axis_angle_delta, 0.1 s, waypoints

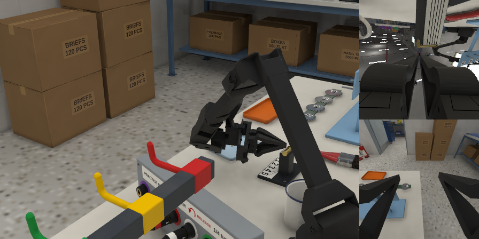R 267 -478 295, 95 7 -31, 10 -99 8, 66. L 311 231 92, -85 -52 -2, 52 -85 0, 2. Camera -187 1095 610, 63 -65 -42, -73 -69 -3

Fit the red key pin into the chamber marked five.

right position: 0.0 0.0 0.0; rotation: 0.70 -0.24 -0.68 0.1
left position: 0.1 -0.1 -0.6; rotation: 0.78 -0.24 -0.57 0.6; gripper: 0.0
